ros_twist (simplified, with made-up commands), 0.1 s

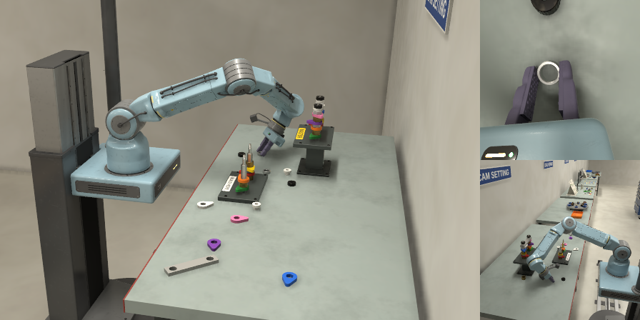R 483 236 15, -50 -29 -82, -51 86 1, 25. Base. Camera 790 -1773 783, -17 91 -37, 98 20 2

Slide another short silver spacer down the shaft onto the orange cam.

twist: {linear: {x: 0.001, y: -0.002, z: 0.139}, angular: {x: 0.00, y: 0.00, z: 0.00}}
gripper: {position: 0.016}
cmd_vel: {linear: {x: 0.000, y: 0.000}, angular: {z: 0.00}}
